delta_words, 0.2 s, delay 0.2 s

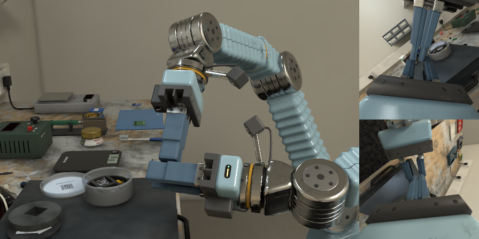R -15 227 568, -19 71 -68, -20 -71 -68, 3. L -33 255 555, -96 0 27, 19 70 68, 24. Camera 1181, 0 29 96, 100 1 0

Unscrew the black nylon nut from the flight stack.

R down 1 away 1 tipaway 2 ccw 5 tipleft 5 open 15 L right 0 tipaway 0 close 11
